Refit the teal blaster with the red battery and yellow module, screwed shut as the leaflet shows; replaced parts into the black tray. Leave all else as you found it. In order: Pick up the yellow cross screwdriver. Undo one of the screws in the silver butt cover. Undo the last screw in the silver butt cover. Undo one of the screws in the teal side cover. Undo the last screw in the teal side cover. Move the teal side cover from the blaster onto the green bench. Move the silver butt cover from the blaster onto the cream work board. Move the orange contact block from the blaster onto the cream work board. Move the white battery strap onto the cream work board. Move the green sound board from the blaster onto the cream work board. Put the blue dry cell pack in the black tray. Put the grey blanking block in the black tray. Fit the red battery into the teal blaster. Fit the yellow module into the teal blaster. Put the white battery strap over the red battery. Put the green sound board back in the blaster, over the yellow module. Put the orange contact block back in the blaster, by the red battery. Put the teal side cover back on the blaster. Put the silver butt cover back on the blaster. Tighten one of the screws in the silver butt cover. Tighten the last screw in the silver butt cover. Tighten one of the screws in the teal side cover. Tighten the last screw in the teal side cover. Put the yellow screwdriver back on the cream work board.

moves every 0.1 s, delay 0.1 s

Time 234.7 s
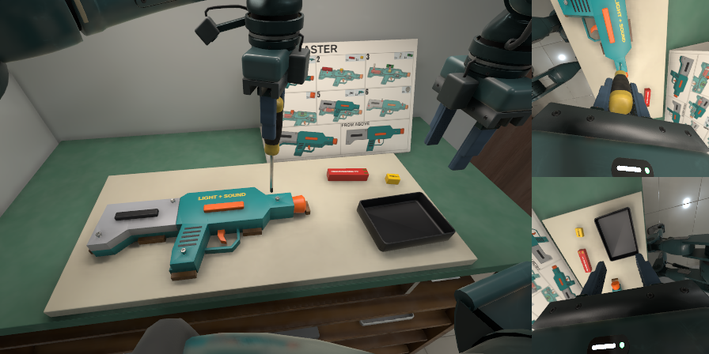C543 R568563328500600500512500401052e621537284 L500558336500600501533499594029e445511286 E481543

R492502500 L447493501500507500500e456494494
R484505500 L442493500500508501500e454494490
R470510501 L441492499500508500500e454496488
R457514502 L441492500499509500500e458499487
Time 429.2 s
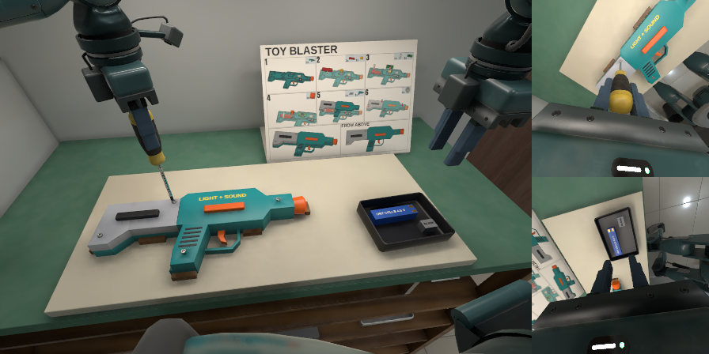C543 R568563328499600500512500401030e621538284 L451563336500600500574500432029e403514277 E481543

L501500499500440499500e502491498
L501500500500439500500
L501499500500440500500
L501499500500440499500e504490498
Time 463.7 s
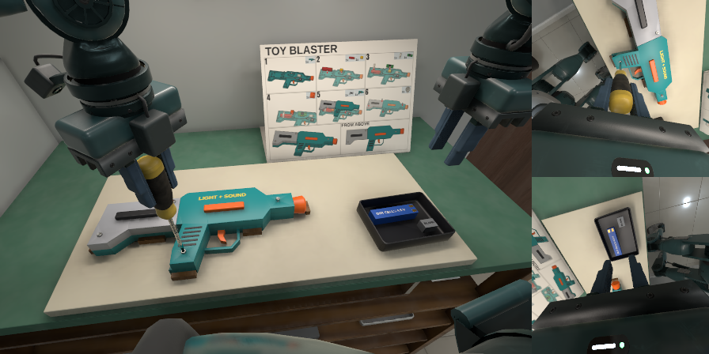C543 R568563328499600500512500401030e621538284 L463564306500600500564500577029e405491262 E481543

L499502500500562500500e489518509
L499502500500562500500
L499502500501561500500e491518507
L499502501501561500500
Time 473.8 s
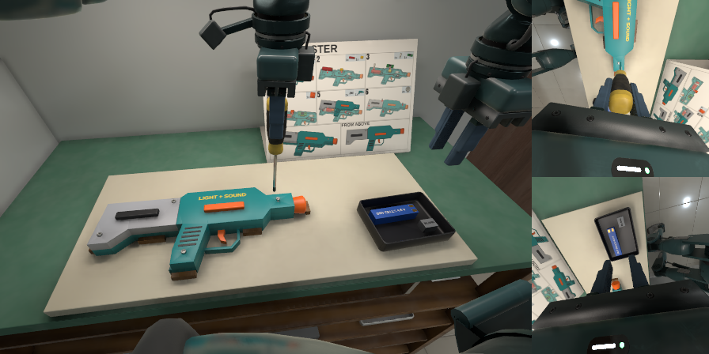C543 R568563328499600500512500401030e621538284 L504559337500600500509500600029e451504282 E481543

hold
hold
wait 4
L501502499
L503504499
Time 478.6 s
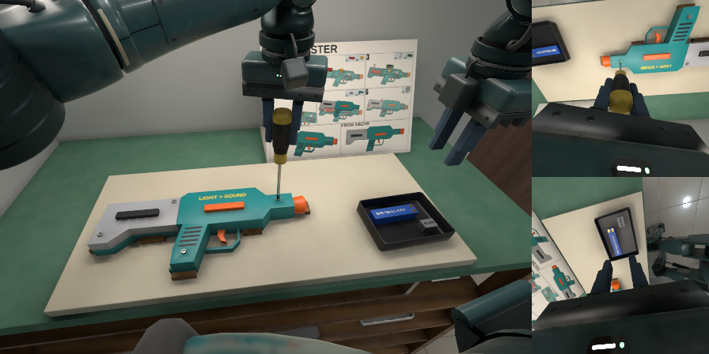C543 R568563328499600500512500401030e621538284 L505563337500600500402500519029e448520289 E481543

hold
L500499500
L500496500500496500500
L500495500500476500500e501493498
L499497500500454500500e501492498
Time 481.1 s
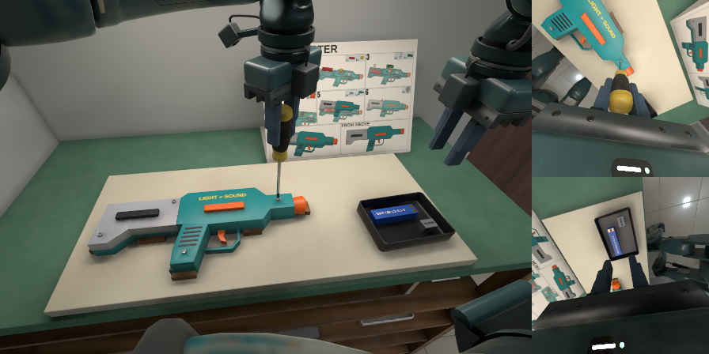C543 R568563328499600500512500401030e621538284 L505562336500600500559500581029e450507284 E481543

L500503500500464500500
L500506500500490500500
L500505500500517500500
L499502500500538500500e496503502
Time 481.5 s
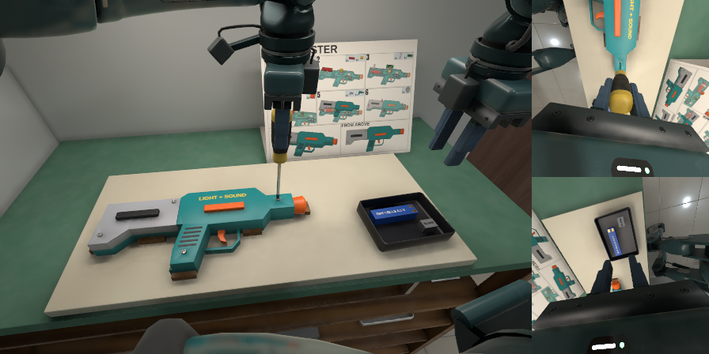C543 R568563328499600500512500401030e621538284 L505564336500600500514500599029e451506284 E481543

L499501500500552500500
L499501500500559501500
L499501500500560501500e496508503
L498501500500561500500
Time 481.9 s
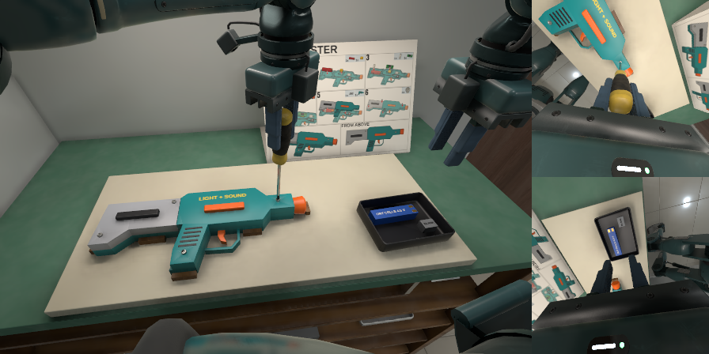C543 R568563328499600500512500401030e621538284 L505564336500600500571500570029e449508285 E481543

L498501500500561500500
L499501500500561501500e498507503
L499502501500561501500
L499502501500562501500e500506503
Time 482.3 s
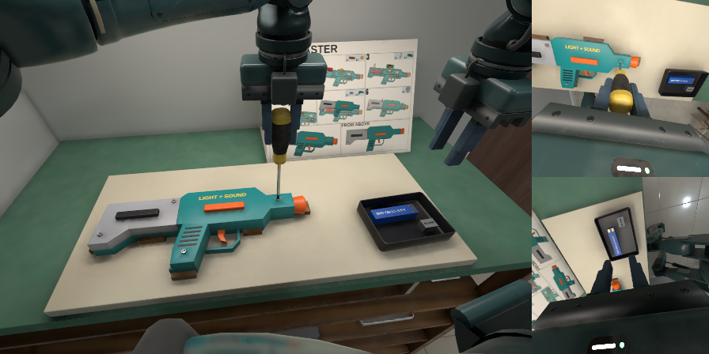C543 R568563328499600500512500401030e621538284 L505563336501600500599499490029e447511286 E481543

L499502501500561501500
L499502501501561501500
L499502501500561501500e500507502
L500502501500561501500
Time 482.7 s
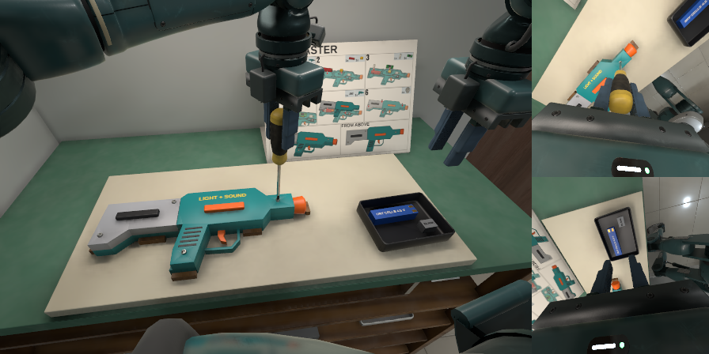C543 R568563328499600500512500401030e621538284 L505564336501600500553500415029e447515288 E481543

L500502501500561501500
L500502501501562501500e501505502
L500502501500561501500
L500502501500561501500
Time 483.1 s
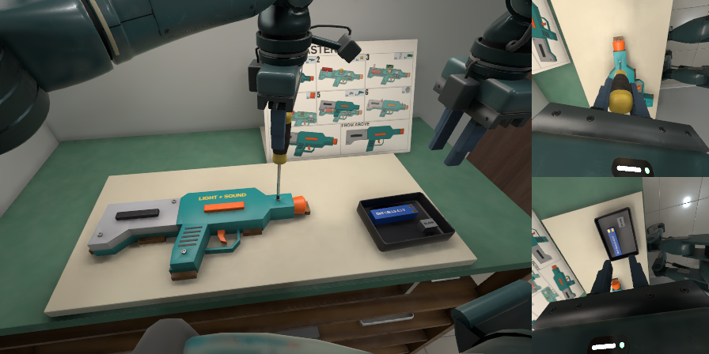C543 R568563328499600500512500401030e621538284 L505563337500600500458500409029e447517289 E481543

L501502501500561501500e502504501
L500502500500561500500
L501502500500561500500
L501503500500557501500e500503500
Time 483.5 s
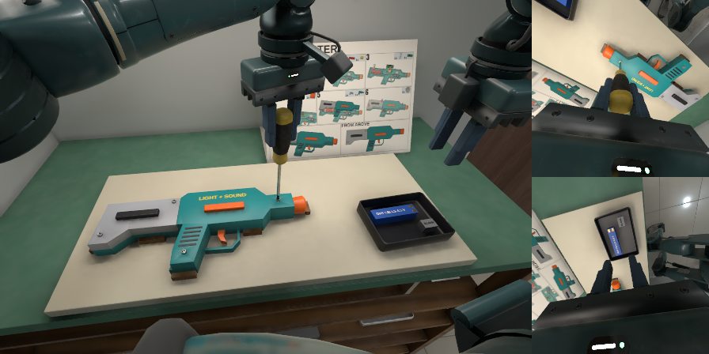C543 R568563328499600500512500401030e621538284 L505563337500600500403500476029e447520289 E481543

L501503500500536501500
L500503500500514500500
hold
hold
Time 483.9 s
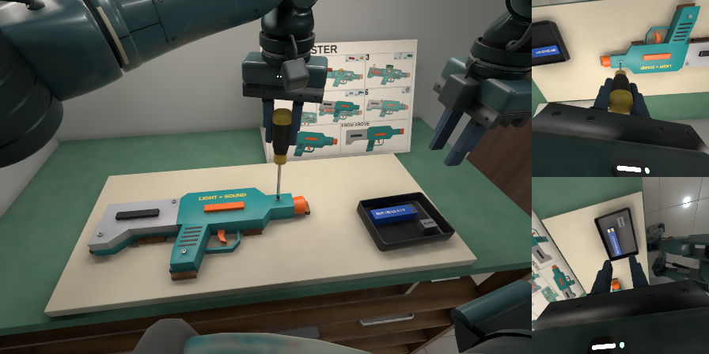C543 R568563328499600500512500401030e621538284 L505563337500600500402500520029e448519289 E481543

L500499500
L500496501500496500500
L500496501500475500500
L499497500500453500500
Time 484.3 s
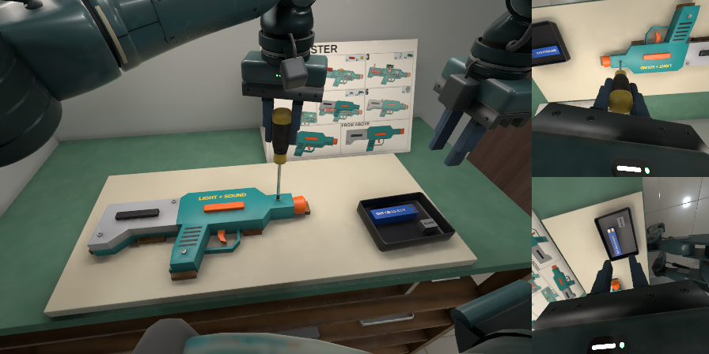C543 R568563328499600500512500401030e621538284 L505563337500600500402500518029e448519289 E481543

L499499500500442500500e500495498
L499499500500440500500
L499499500500440500500
L499500499500440499500e498494499
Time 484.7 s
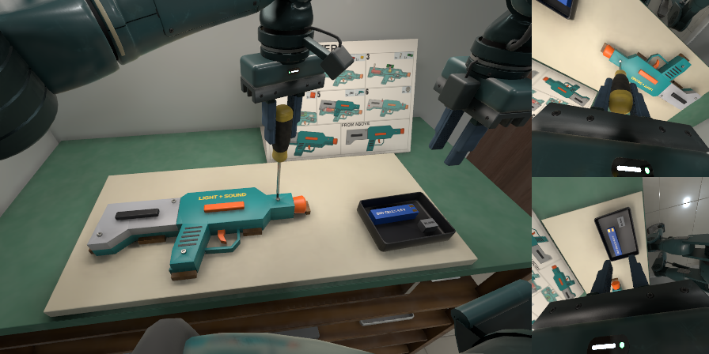C543 R568563328499600500512500401030e621538284 L505562337500600500423499436029e448517288 E481543

L499500499500440499500
L499499499500440500500
L500500499500441500500e501494498
L500500499500441500500
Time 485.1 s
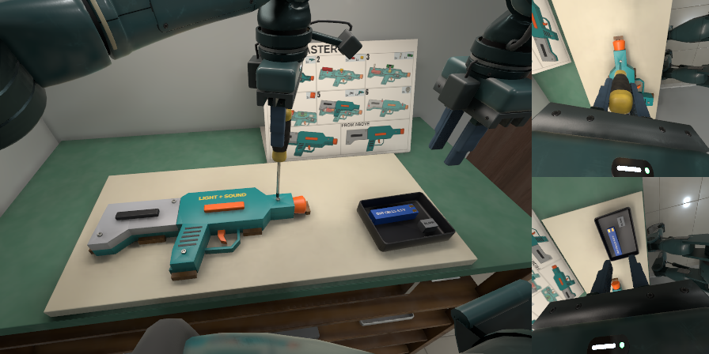C543 R568563328499600500512500401030e621538284 L504562337500600500489500401029e447516288 E481543

L500500499500439499500e500492498
L500499499500440499500
L500499500500440499500
L501500500500440500500e502493496
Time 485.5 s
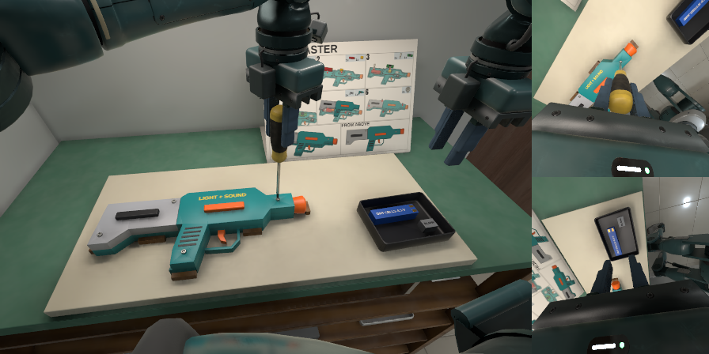C543 R568563328499600500512500401030e621538284 L505562336500600500569500427029e447513287 E481543

L501500499500440500500
L501499499500440499500
L501499500500440499500e503492496
L501500500500440499500
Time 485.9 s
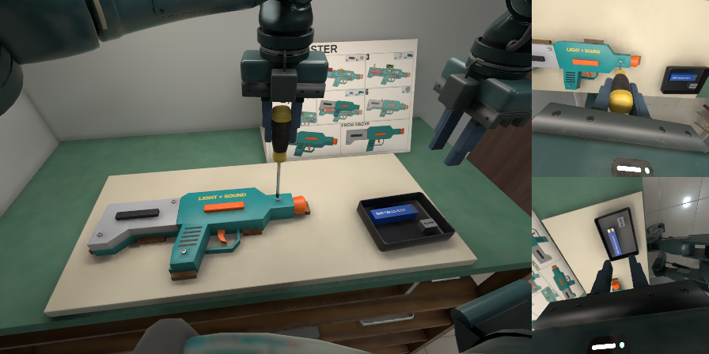C543 R568563328499600500512500401030e621538284 L505562336500600500600500506029e448510286 E481543

L501500500500440500500
L500499500500441499500e504491496
L501499501500441499500
L501500501500443499500
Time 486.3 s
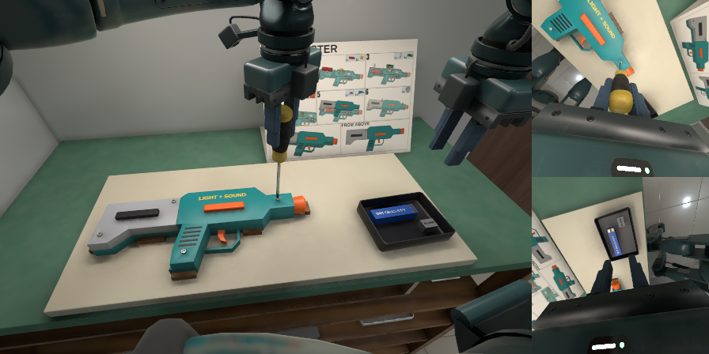C543 R568563328499600500512500401030e621538284 L505562336500600500550500586029e450506284 E481543

L501503500500464500500
L500505500500489500500
L500505499500517500500e499501501
L499502500500538500500e497503502
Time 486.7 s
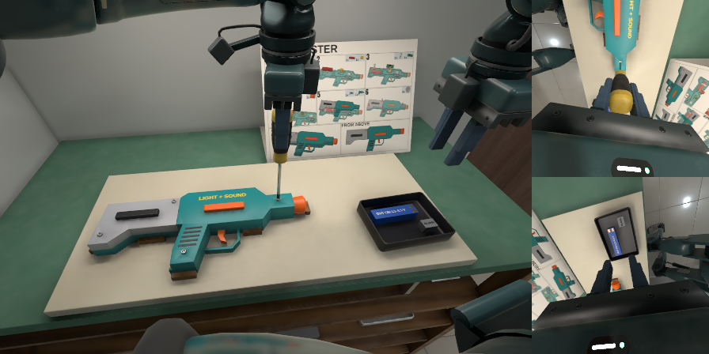C543 R568563328499600500512500401030e621538284 L505564336500600500514500599029e451506284 E481543

L499501500500552501500
L499501500500558501500
L499502500500561500500e495508504
L498502500500561500500
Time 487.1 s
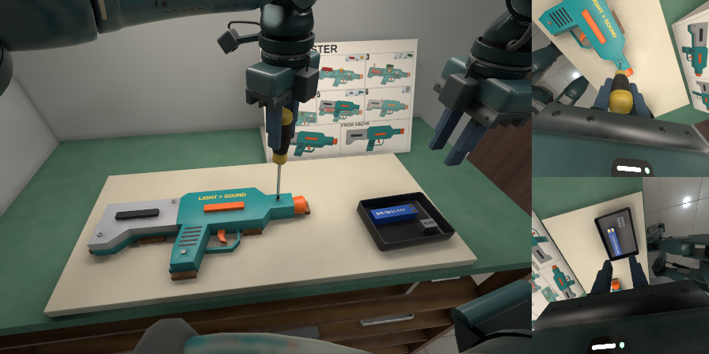C543 R568563328499600500512500401030e621538284 L505564336500600500578500562029e449509285 E481543

L499502500500561501500
L499502501500562501500e498507504
L499502501500562501500
L499502501500562501500
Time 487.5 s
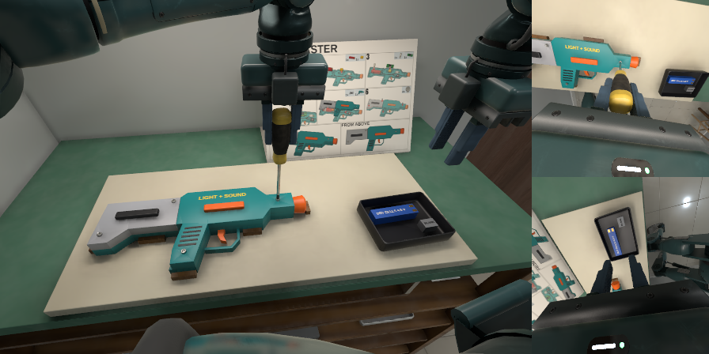C543 R568563328499600500512500401030e621538284 L505564336501600500597499477029e447512287 E481543

L499502501500560501500e499507502
L499502501500561501500
L499502501500561501500
L500502501500561501500e500506501
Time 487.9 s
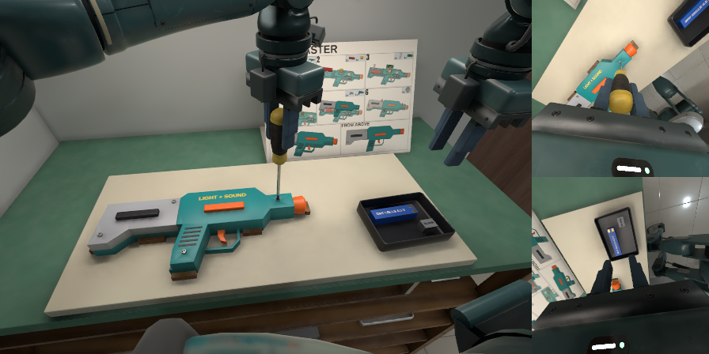C543 R568563328499600500512500401030e621538284 L505564336500600500544500410029e447515288 E481543

L500502501500562501500
L500502501500562501500
L500503501500561501500e501505502
L500503501500561500500
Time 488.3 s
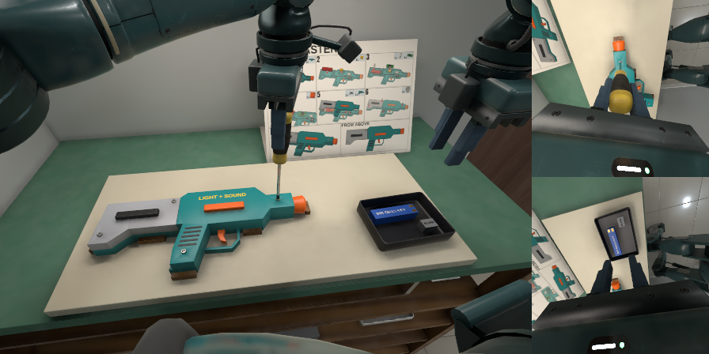C543 R568563328499600500512500401030e621538284 L505563337500600500468500405029e447517289 E481543

L501503501500561500500
L501503500500561501500e501504501
L501503500500561501500
L501503500500557500500
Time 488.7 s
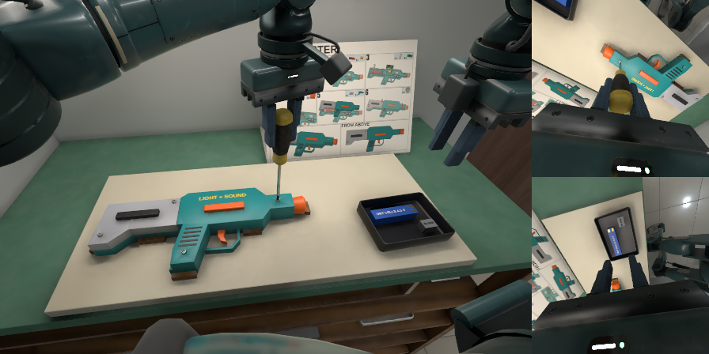C543 R568563328499600500512500401030e621538284 L505564337500600500403500476029e448519289 E481543

L500503500500537500500
hold
hold
hold
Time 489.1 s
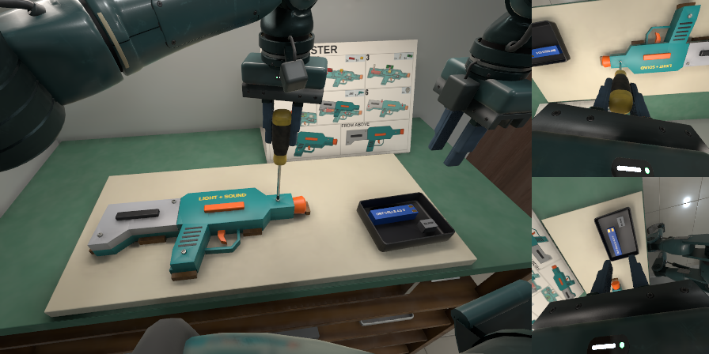C543 R568563328499600500512500401030e621538284 L505564337500600500402500520029e447520290 E481543

L500499501
L500497501500496500500
L500496500500476500500e502494498
L500497500500453500500e501493497
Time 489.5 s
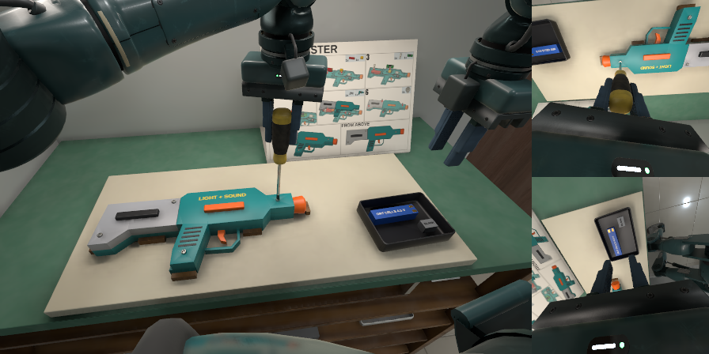C543 R568563328499600500512500401030e621538284 L505563337500600500400500506029e448519289 E481543

L499499500500442500500
L499499500500441500500
L499500500500440500500e500494498
L499500500500440499500
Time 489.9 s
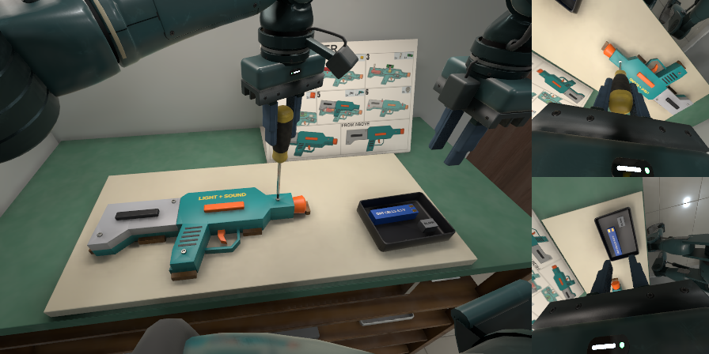C543 R568563328499600500512500401030e621538284 L505563337499600500430499429029e448517288 E481543

L499499500500440499500
L499499499500440500500e500494498
L500500499500441500500
L500500499500440500500
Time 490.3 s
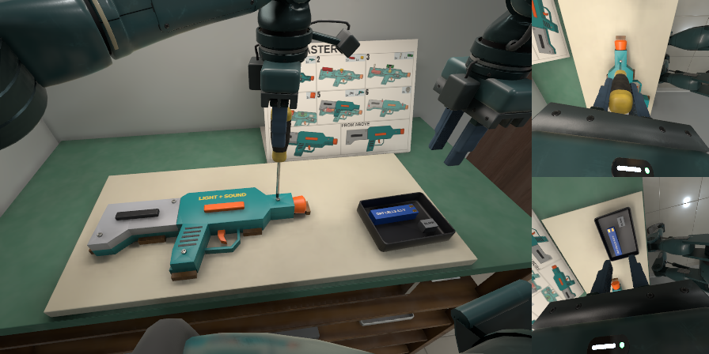C543 R568563328499600500512500401030e621538284 L505562337500600500510500400029e448515288 E481543

L500500499500440499500e499493498
L500499499500440499500
L500499499500440499500
L500500499499440500500e503494497
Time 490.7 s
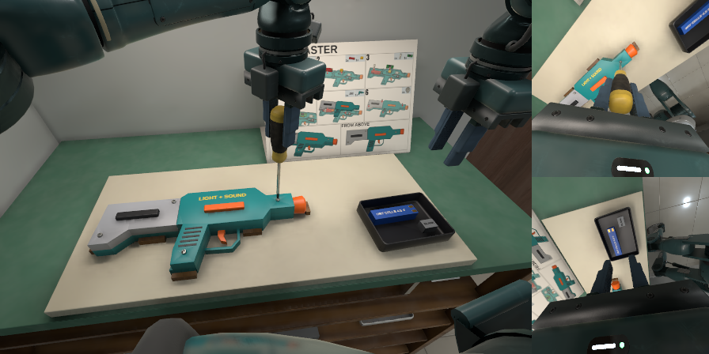C543 R568563328499600500512500401030e621538284 L505563336500600500576500435029e447513287 E481543

L501500500500439500500
L502499499500440500500e503491495
L501499499500440499500
L501499500500441499500
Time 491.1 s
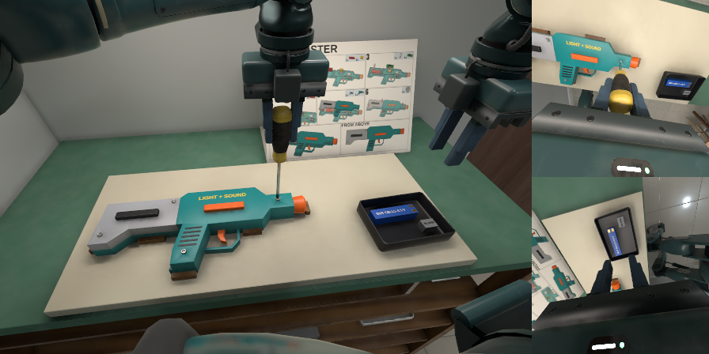C543 R568563328499600500512500401030e621538284 L505562336500600500596500528029e449510286 E481543

L501500501500440499500e504492496
L501500501500440500500
L500499500500441500500
L501500500500444500500e505493496
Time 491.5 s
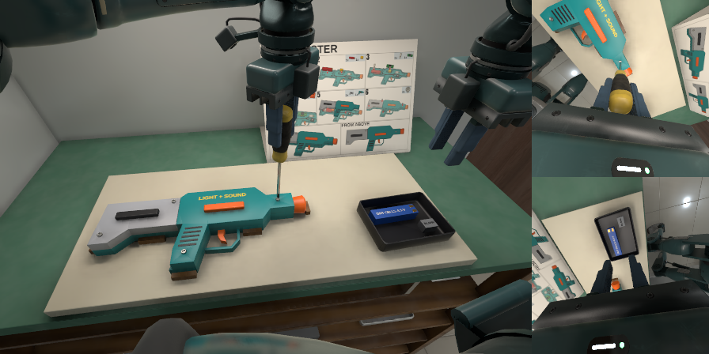C543 R568563328499600500512500401030e621538284 L505562336500600500540500591029e450507284 E481543

L500503500500464500500
L501505500500490500500
L500505500500517500500
L499502499500538500500
